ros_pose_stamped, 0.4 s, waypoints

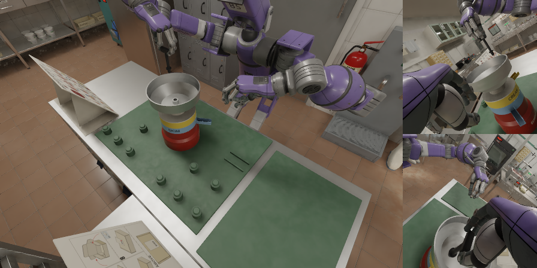R 492 -98 1264, -1 1 -100, 0 100 1, 38, tips 15 19 124, 24 72 126, 7 73 125, -10 43 56. L 474 181 1167, 22 -42 -88, -45 76 -48, 22, tips 15 -28 124, 24 -66 125, 6 -65 125, -10 -40 66. Base. Camera 892 434 1585, -46 -44 -77, -66 75 -4
right_pose: {position: {x: 0.4924, y: -0.0978, z: 1.2641}, orientation: {x: 0.000, y: -1.000, z: -0.006, w: 0.005}}
right_gripper: {position: 0.0381}
right_thumb: {thumb_x: 0.0153, thumb_y: 0.0194, thumb_z: 0.1243}
right_index: {index_x: 0.0243, index_y: 0.0721, index_z: 0.1257}
right_middle: {middle_x: 0.0065, middle_y: 0.0729, middle_z: 0.1253}
right_ring: {ring_x: -0.0099, ring_y: 0.0429, ring_z: 0.0557}
left_pose: {position: {x: 0.4743, y: 0.1807, z: 1.1674}, orientation: {x: -0.254, y: 0.936, z: -0.240, w: 0.051}}
left_gripper: {position: 0.0218}
left_thumb: {thumb_x: 0.0149, thumb_y: -0.0284, thumb_z: 0.1242}
left_index: {index_x: 0.0239, index_y: -0.0655, index_z: 0.1253}
left_middle: {middle_x: 0.0063, middle_y: -0.0649, middle_z: 0.1249}
left_ring: {ring_x: -0.0100, ring_y: -0.0401, ring_z: 0.0661}
base: {forward: 0.0000, left: 0.0000, turn_left: 0.000}

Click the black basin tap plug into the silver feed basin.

right_pose: {position: {x: 0.5315, y: -0.0418, z: 1.2326}, orientation: {x: -0.001, y: -1.000, z: -0.006, w: 0.002}}
right_gripper: {position: 0.0231}
right_thumb: {thumb_x: 0.0163, thumb_y: 0.0401, thumb_z: 0.1199}
right_index: {index_x: 0.0227, index_y: 0.0619, index_z: 0.1236}
right_middle: {middle_x: 0.0064, middle_y: 0.0635, middle_z: 0.1223}
right_ring: {ring_x: -0.0099, ring_y: 0.0423, ring_z: 0.0562}
left_pose: {position: {x: 0.4745, y: 0.1807, z: 1.1675}, orientation: {x: -0.254, y: 0.936, z: -0.241, w: 0.051}}
left_gripper: {position: 0.0219}
left_thumb: {thumb_x: 0.0150, thumb_y: -0.0285, thumb_z: 0.1242}
left_middle: {middle_x: 0.0063, middle_y: -0.0647, middle_z: 0.1248}
left_ring: {ring_x: -0.0100, ring_y: -0.0400, ring_z: 0.0657}
base: {forward: -0.0001, left: 0.0000, turn_left: 0.000}
